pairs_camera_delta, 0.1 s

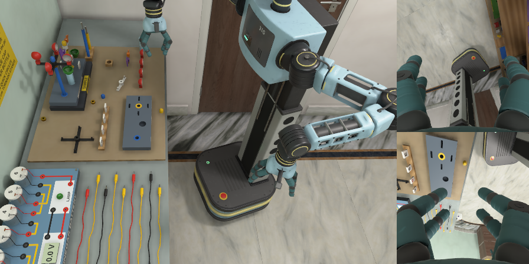R -161 -312 1264, -2 78 62, 96 -16 22, 42, tips 19 -29 131, 19 29 131, -19 29 131, -19 -29 131. L 234 156 1046, -9 60 79, -94 -31 13, 112, tips 19 66 131, 19 -66 131, -19 -66 131, -19 66 131. Base. Camera 1139, 8 -61 -79

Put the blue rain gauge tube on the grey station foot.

R: position x=-10 y=-28 z=+39 rotation rx=+1.3 ry=-6.9 rz=-9.1 grip=+1 thumb thumb_x=+0 thumb_y=-1 thumb_z=+0 index index_x=+0 index_y=+0 index_z=+0 middle middle_x=+0 middle_y=+0 middle_z=+0 ring ring_x=+0 ring_y=+0 ring_z=+0 | L: position x=+0 y=+0 z=+0 rotation rx=-0.1 ry=+0.0 rz=+0.0
